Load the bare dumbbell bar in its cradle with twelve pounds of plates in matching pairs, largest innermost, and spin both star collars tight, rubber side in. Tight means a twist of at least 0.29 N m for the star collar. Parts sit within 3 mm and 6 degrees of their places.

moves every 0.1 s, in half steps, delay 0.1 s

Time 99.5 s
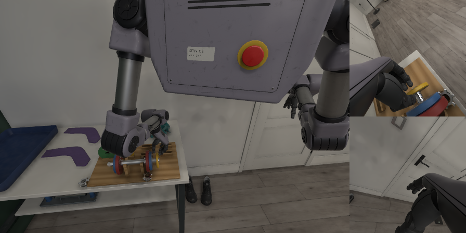C530 R653610446500600500531500595096t515488623i526605624m505606625r484606622l460602603e611579352 L472658424461592497408461491018t515470625i522437626m505437625r488437622l468436609e456579352

Lt500501500i500499500m500498500r500498500l500498500
Lt500505500i500495500m500495500r500495500l499495500
Lt500508500i501492500m500491500r499492500l498492500
Lt500510500i501490500m500490500r499490500l498490500
Lt500511500i501489500m500489500r499489500l498490500
Lt500511500i501489500m500489500r499489500l498491500
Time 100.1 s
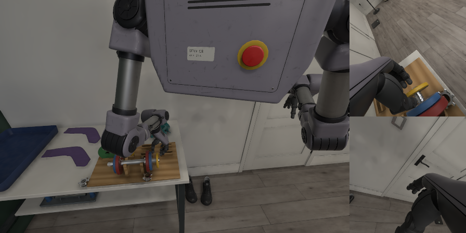C530 R653610446500600500531500595096t515488623i526605624m505606625r484606622l460602603e611579352 L472658424461592497408461492033t515477625i523429626m505429625r487429622l467428609e456579352

Lt500512500i501489500m500489500r499489500l498492500
Lt500512500i501489500m500489500r499489500l498490500
Lt500512500i501489500m500489500r499489500l498490499
Lt500511500i501489500m500489500r499489500l498491497
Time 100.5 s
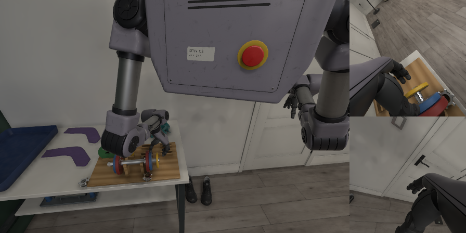C530 R653610446500600500531500595096t515488623i526605624m505606625r484606622l460602603e611579352 L472658424461592497408461492058t515489625i524417626m505417625r486416622l464417610e456579352

L480502502t500511500i501489500m500489500r499489500l498491496
L455504506t500511499i501491500m500489500r499490499
L451516504t501510498i501491499m500489500r499491499
L467530501r499493500l499494497
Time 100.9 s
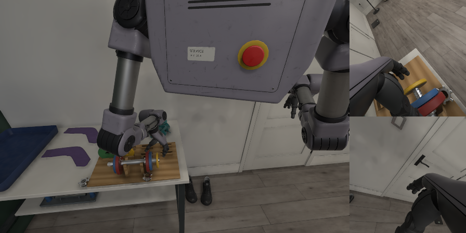C530 R653610446500600500531500595096t515488623i526605624m505606625r484606622l460602603e611579352 L467659424461592497408461492091t514506625i525400626m505401626r485400622l462407607e451578353

L479528500l499494497
L479512500l499494497
L476502498l499494497
L476500498l499495497
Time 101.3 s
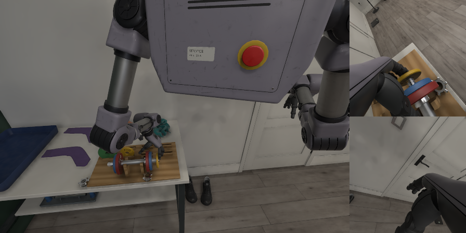C530 R653610446500600500531500595096t515488623i526605624m505606625r484606622l460602603e611579352 L461663424461592496408461492096t515512623i526396625m505393626r484393622l461403606e446577355

L473500498i500499500
L474502497m500503500
L479500497i500499500m500501500
L485500498m500501500
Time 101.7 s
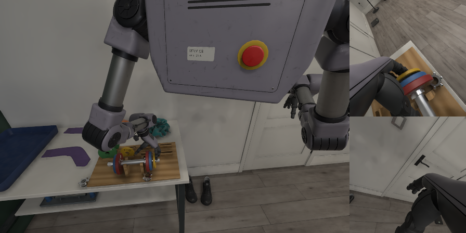C530 R653610446500600500531500595096t515488623i526605624m505606625r484606622l460602603e611579352 L456663424461592497408461492096t515512623i526394624m505393625r484393622l461401605e441574355

L485500498
L485500498
L487500499i500502501m500502500
Lr500501500
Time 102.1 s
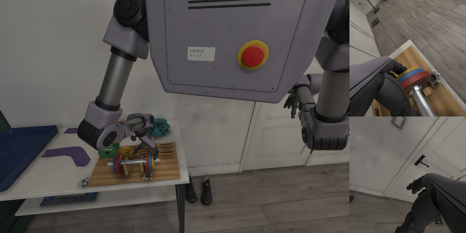C530 R653610446500600500531500595096t515488623i526605624m505606625r484606622l460602603e611579352 L453663423462592497408462491096t515512623i526392623m505392625r484393622l461401605e438573355

Li500504502m500504501
Li499506502m500505501
Lr500503500
L503490499i499507502m500506501
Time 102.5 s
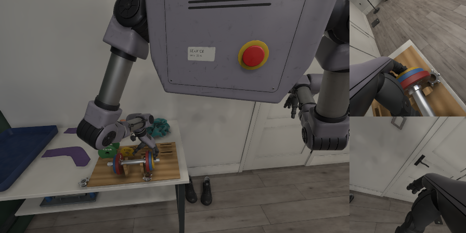C530 R654610446500600500531500595096t515488623i526605624m505606625r484606622l460602603e611579352 L453663423462593497408462491096t515512623i526391623m505392625r484392621l461401605e438573355

L513472501t500495501m500504501l500502501
L510454506499494502500t500491501i500502500m500501500r500500501l501505502
L500444512500488500500t500489501i500497499m500498500r500499500l502507503
L484456519501478498500t500489501r500499500l502507503
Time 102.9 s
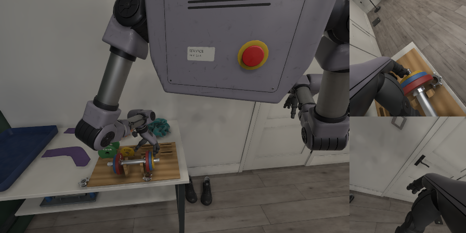C530 R653610446500600500531500595096t515488623i526605624m505606625r484606622l460602603e611579352 L455656424461592495409461488094t515506624i525399626m505395625r484394622l462407607e437572354

L476480521501468498500t500490500l501507501
L471494525503464499500t500489500l502508500
L471500525503464499500t499489500l502509500
L468500527501464498500t499489500l502509500
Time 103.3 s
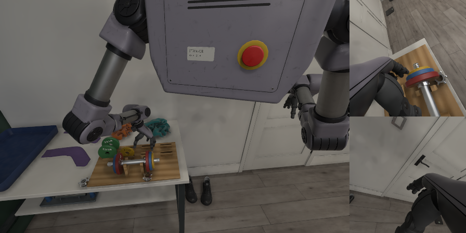C530 R653610446500600500531500595096t515488623i526605624m505606625r484606622l460602603e611579352 L450652429464593488414462467083t516492624i526396625m505394626r484394622l465418609e429568356

L468500527502464497500t500491500l501505500
L469500526504464498500t500491500l501504500
L468500523503464499500t500493499i500503501m500502500r500501500l497486499
L467500525503464499500t500501500i500501500m500501500l496481498
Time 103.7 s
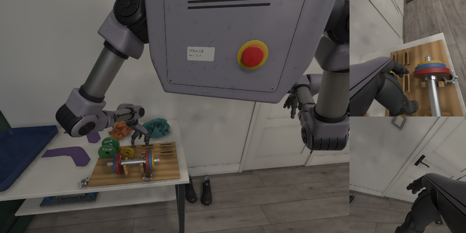C530 R653610446500600500531500595096t515488623i526605624m505606625r484606622l460602603e611579352 L443652434470593480425464444071t515481625i526396625m505394626r484394622l466424610e423564360

L466500526503464499500t500499500i500503500m500503500r500504500l501503500
L469500526503464499500i500505500m500506500r501507500
L469500526503464499500t500499500i499506499m500509500r501509500
L467500525503464499500t500499500i500504498m500511500r501510500l500502499
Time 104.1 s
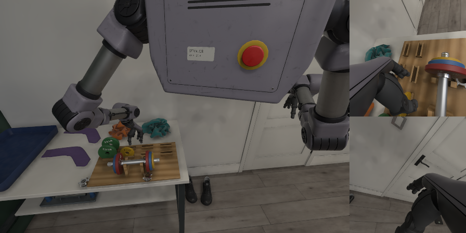C530 R653610446500600500531500595096t515488623i526605624m505606625r484606622l460602603e611579352 L436652439478594474444466425062t515479624i525405627m505399625r484400622l466423610e419562364

L465500524503464499500m500511500r501510500l501503499
L467500525503464499500i500503499m500511500r501511500
L469502526504464498500i499507500m500511500r501511500
L471506522503464499500i499510500m500511500r501511500
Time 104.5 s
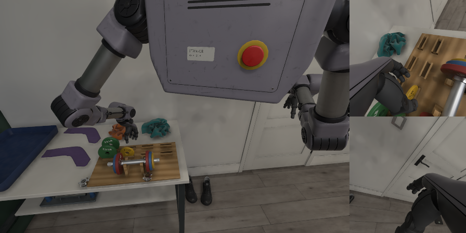C530 R653610446500600500531500595096t515488623i526605624m505606625r484606622l460602603e611579352 L429652445487595470466467412053t515479624i524410625m505413625r486413622l466426609e417560367

L472510521503464499500i499511500m500511500r501511500
L476518518503464499500i499511500m500505500r500505500
L477526516503464499500i499506500m500505500r500505500
L483528513503468499500i500505500m500504500r500504500
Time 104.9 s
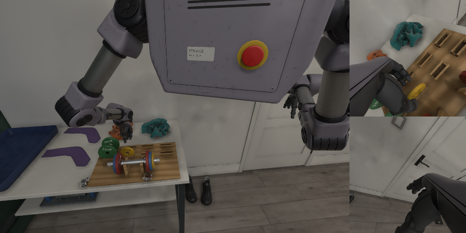C530 R653610446500600500531500595096t515488623i526605624m505606625r484606622l460602603e611579352 L424654448495595469489469406041t515478624i523422625m505424625r487424622l466427609e418561369

L485526510503472499500t500494499i500504499m500502499
L490526506501480498500t501480495i499511498m500505498
L495528504t500501500i500501500m500501500
L499520502i500499501
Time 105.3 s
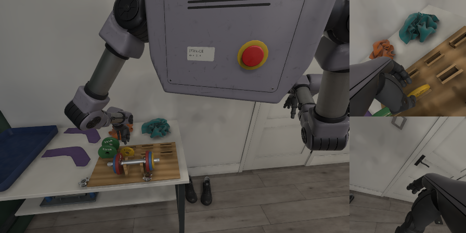C530 R653610446500600500531500595096t515488623i526605624m505606625r484606622l460602603e611579352 L421660451503595470508470405028t515471623i523429625m505428624r487428622l466427609e422566372

L500508500
hold
hold
L500522500t500500501i500501500m500501500r500501500l500501500
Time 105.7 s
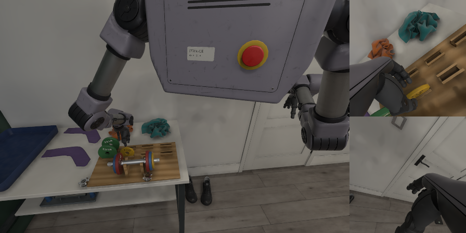C530 R653610446500600500531500595096t515488623i526605624m505606625r484606622l460602603e611579352 L421663451503595470508470405035t515478624i523428625m505428625r487428622l466427609e424567372

L498542499t500496500i500505500m500504500r500504500l501505500
L503546499t500495500m500505500r500505500
L500538500t500494500i499506500m500505500r500505500l501505500
L500522500t500495500i499506500m500505500r500505500l501505500
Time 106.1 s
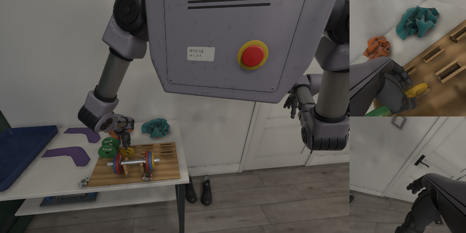C530 R653610446500600500531500595096t515488623i526605624m505606625r484606622l460602603e611579352 L421671451503595470508470405027t515474624i522433626m505432625r487432622l467431609e429571375

L500508500t500495500i499506500m500505500r500505500
Lt500495500i499506500m500505500r500505500l501504500
L499502502t500496500i499506500m500505500r500505500l501504500
L500502500t500495500m500505500r500505500
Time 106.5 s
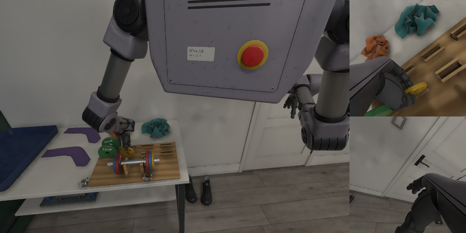C530 R653610446500600500531500595096t515488623i526605624m505606625r484606622l460602603e611579352 L421673451503595470508470405014t515468625i522440626m505438625r488438622l468436609e432572377

Lt500495500i500500499m500505500r500505500l501504500
L499502497t500500499m500505500r500505500
Lt501492497i499507498m500502499r501506500l501505500
Lt502477491i499514496m500505497r500503499l501507500
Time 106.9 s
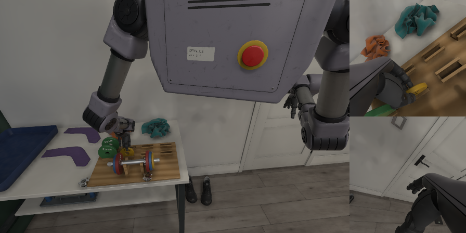C530 R653610446500600500531500595096t515488623i526605624m505606625r484606622l460602603e611579352 L421673451503595470508470405011t515467625i522441625m505443626r488444622l469441609e432572377

Lt504464484i498519493m500507496r500505498
Lt505462481i498519491m500509495r500506497
Li498520491
L499500497502500501500i498521491
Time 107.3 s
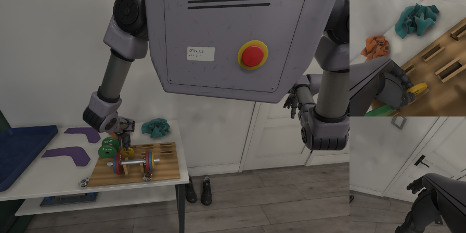C530 R653610446500600500531500595096t515488623i526605624m505606625r484606622l460602603e611579352 L421673451503596471508471405006t515464624i521444625m505443625r488444622l471447609e432572377

L499486497508500502500
L499470495517498503500
L495458493524494502500
L493450492524490502500
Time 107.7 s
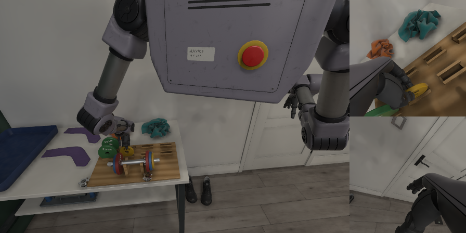C530 R653610446500600500531500595096t515488623i526605624m505606625r484606622l460602603e611579352 L420670451501598479510479403006t515464624i521443626m505443625r488444622l471447609e430571372

L489452487515480502500t505466482i498523489
L486456485504470500500
L482456483501466498500t505468483i498524488m500510495
L480456483502464501500
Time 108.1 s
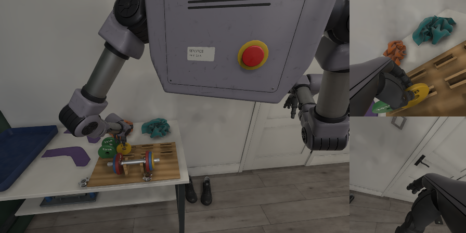C530 R653610446500600500531500595096t515488623i526605624m505606625r484606622l460602603e611579352 L418661448502599488524488404005t515462623i521442626m505443625r488444622l471447609e423565362

L477464480500464500500
L476470477500464500500
L474474473500464500500
L472480472500466500500
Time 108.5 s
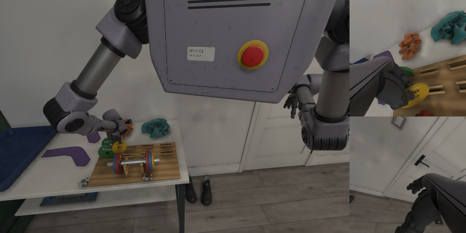C530 R653610446500600500531500595096t515488623i526605624m505606625r484606622l460602603e611579352 L413653443506599490552489415005t515462623i521442626m505443625r488444622l471447609e417559358

L470486471499466502500
L470492468499464502500
L469496466498464499500t504468484i498525488
L466496466498466499500
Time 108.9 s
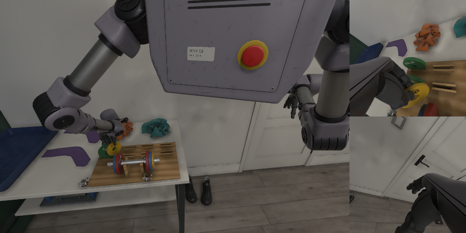C530 R653610446500600500531500595096t515488623i526605624m505606625r484606622l460602603e611579352 L407651436508599492572489432005t515462623i521442626m505443625r488444622l471447609e413554355

L465498468499466502500
L468500467499466502500
L471504467500466500500
L471510469500464500500
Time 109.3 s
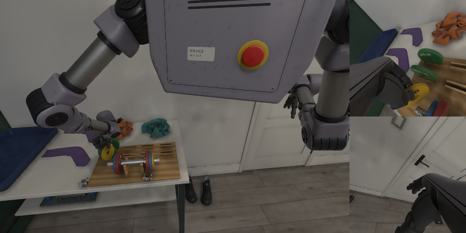C530 R653610446500600500531500595096t515488623i526605624m505606625r484606622l460602603e611579352 L400651428510599494588488453005t515462623i521442626m505443625r488444622l471447609e411551354

L474518473497464501500
L477524475499466502500
L480528479500466500500
L480532479500466500500
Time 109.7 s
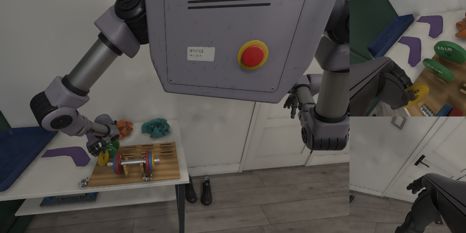C530 R653610446500600500531500595096t515488623i526605624m505606625r484606622l460602603e611579352 L395655423511599496596488475005t515462623i521442626m505443625r488444622l471447609e413553354

L487532486500472500500
L494530490499480502500t504469485m500509496r501507497
L505524496499488502500
L510518499
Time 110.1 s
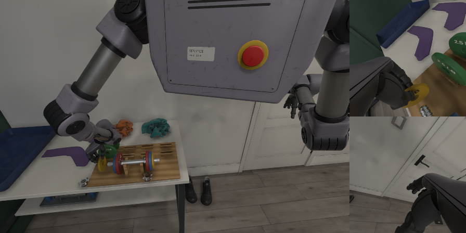C530 R653610446500600500531500595096t515488623i526605624m505606625r484606622l460602603e611579352 L393663419512599499599488497005t515463623i521442626m505443625r488444622l471447609e419560355

L507510500
hold
L499496502
hold
